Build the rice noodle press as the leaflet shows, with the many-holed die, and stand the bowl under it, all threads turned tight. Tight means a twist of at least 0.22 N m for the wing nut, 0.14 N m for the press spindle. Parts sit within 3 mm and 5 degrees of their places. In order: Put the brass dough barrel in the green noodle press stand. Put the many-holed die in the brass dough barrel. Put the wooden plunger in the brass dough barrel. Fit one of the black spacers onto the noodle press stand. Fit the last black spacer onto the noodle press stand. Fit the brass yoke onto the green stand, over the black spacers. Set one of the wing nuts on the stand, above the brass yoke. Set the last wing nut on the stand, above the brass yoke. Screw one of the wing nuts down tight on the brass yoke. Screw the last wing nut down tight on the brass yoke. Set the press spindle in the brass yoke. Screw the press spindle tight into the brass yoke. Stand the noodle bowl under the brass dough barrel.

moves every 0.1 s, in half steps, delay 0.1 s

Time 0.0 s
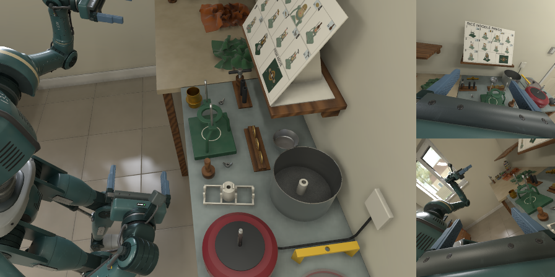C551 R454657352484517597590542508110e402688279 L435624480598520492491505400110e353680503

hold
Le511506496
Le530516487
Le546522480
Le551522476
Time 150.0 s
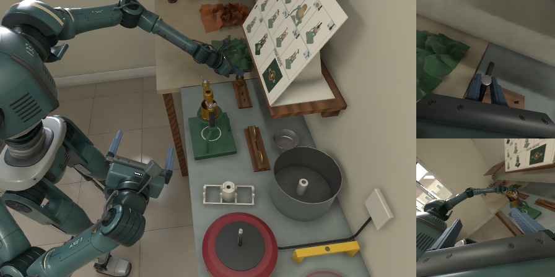C551 R460640361504517599590542489110e396671299 L528721513573564521528500404021e424646516

L500434500
L495432496
L478438476500506500500
L460444452501514502500
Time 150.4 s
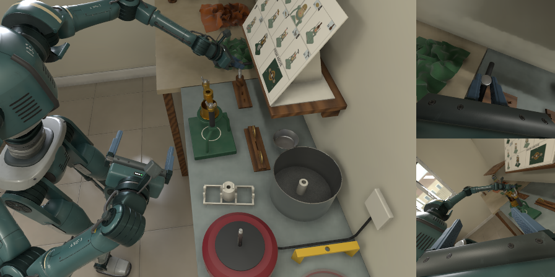C551 R460640361504517599590542490110e396671299 L527708512574564521528500404021e421639521

L443444436500516504500
L437444430502516508500
L434446428503518510500
L434446428503520510500
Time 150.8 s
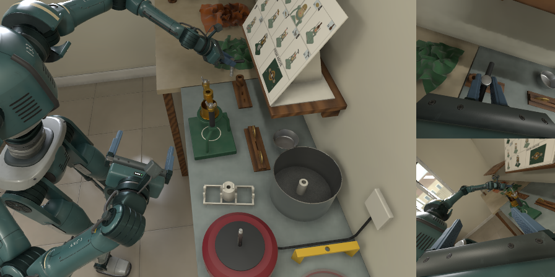C551 R460640361504517599590542490110e396671299 L515697499573567514517502401021e413633528

L435446429502520511500
L434444428502520511500
L435444427502522511500
L437444426502524511500
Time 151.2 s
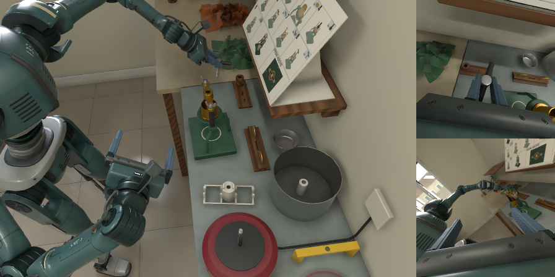C551 R460640362504517599590542490110e396671299 L501685485569572505502505400021e408628531

L441442424501524509500
L441442421500524507500e496478500
L445440419498526504500e502478496
L452440415495526499500e505482497
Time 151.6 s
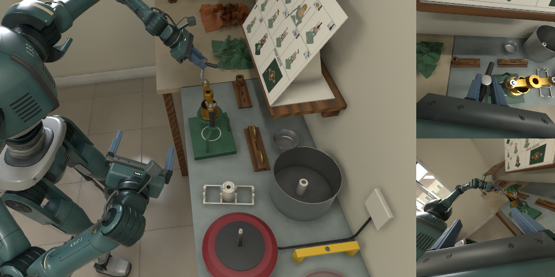C551 R460640362504517599590542490110e396671299 L489673469565576494485505401021e407624532

L461442411493526492500e512488493
L471442412490524487500e515490491
L488454426490518483500e519494489
L503466442489512481500e517500490
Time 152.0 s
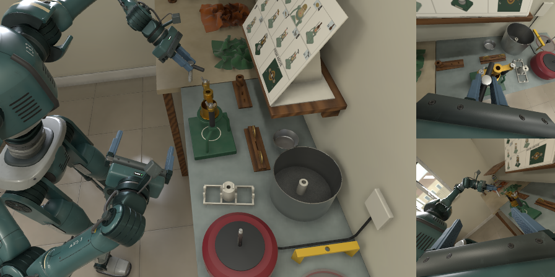C551 R460640361504517599590542490110e396671299 L481661451567571478468501405021e410622530

L508484467492508486500e509502495
Le500498500
hold
hold
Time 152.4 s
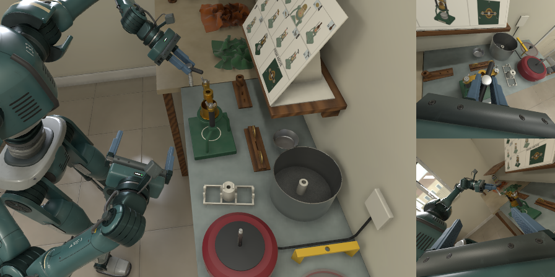C551 R460640362504517599590542489110e396671299 L482658445571564472463500407021e411622530

L514500496
L531502489
L544502483
L548502483
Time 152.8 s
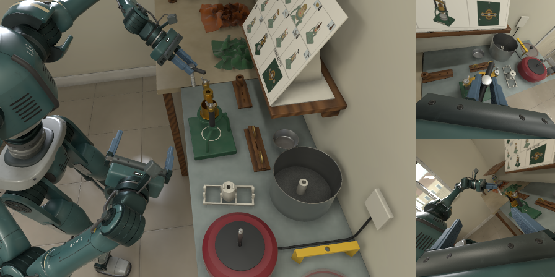C551 R460640362504517599590542489110e396671299 L486658444571564472463500407021e415622527

L543502486
L535502488
L523502491
L513504495
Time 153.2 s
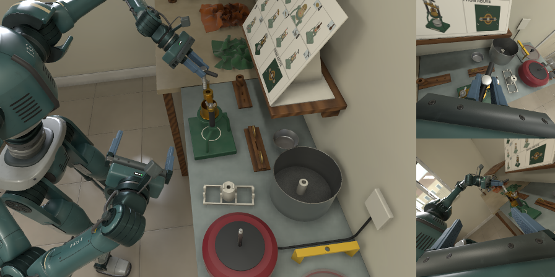C551 R460640362504517599590542489110e396671299 L494659441571564472463500407021e420622523

L504508500
L500514500
L498518501
L500518500
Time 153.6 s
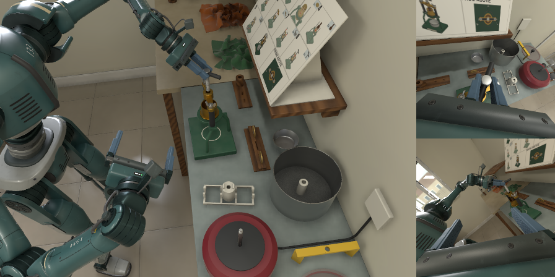C551 R460640361504517599590542489110e396671299 L495661441571564472463500407021e420623523

L500510500
hold
hold
L500510500
